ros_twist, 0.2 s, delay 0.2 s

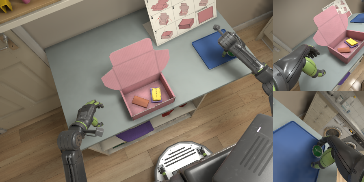R 520 -439 874, -1 -1 -100, 3 -100 1, 71, tips 15 4 125, 24 90 126, 6 90 125, -10 40 66, -21 39 59. L 435 333 1027, 4 -28 -96, -93 33 -14, 62, tips 15 -8 124, 21 -85 126, 4 -86 125, -12 -85 121, -27 -88 109. Base. Camera 125 211 1867, 38 -7 -92, -40 -91 -9

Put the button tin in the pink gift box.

right_twist: {linear: {x: 0.000, y: 0.003, z: -0.001}, angular: {x: 0.00, y: 0.00, z: 0.00}}
right_gripper: {position: 0.068}
right_thumb: {thumb_x: 0.001, thumb_y: 0.014, thumb_z: 0.000}
right_index: {index_x: 0.000, index_y: -0.007, index_z: 0.000}
right_middle: {middle_x: 0.000, middle_y: -0.009, middle_z: 0.000}
right_ring: {ring_x: 0.000, ring_y: 0.000, ring_z: 0.000}
right_little: {little_x: 0.000, little_y: 0.000, little_z: 0.000}
left_twist: {linear: {x: 0.000, y: 0.000, z: 0.000}, angular: {x: 0.00, y: 0.00, z: 0.00}}
left_gripper: {position: 0.062}
left_thumb: {thumb_x: 0.000, thumb_y: 0.000, thumb_z: 0.000}
left_index: {index_x: 0.000, index_y: 0.000, index_z: 0.000}
left_middle: {middle_x: 0.000, middle_y: 0.000, middle_z: 0.000}
left_ring: {ring_x: 0.000, ring_y: 0.000, ring_z: 0.000}
left_little: {little_x: 0.000, little_y: 0.000, little_z: 0.000}
cmd_vel: {linear: {x: 0.000, y: 0.000}, angular: {z: 0.00}}
